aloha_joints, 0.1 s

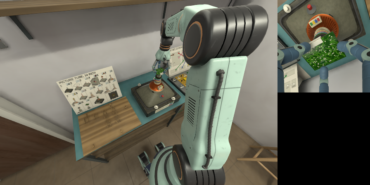R joints 26 17 84 5 71 -58, 457 -211 329, 0 2 -100, 86 51 1, 56, tips 0 -35 146, 31 17 146, -31 19 146. Torso joints 236. Base. Camera 42 175 739, 56 -29 -77, -46 -89 0
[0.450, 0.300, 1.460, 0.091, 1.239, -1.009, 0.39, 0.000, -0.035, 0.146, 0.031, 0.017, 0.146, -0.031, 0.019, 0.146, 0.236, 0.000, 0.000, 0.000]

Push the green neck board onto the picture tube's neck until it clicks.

[0.450, 0.304, 1.467, 0.092, 1.227, -1.009, 0.29, 0.000, -0.025, 0.143, 0.018, 0.010, 0.143, -0.018, 0.010, 0.142, 0.236, 0.000, 0.000, 0.000]
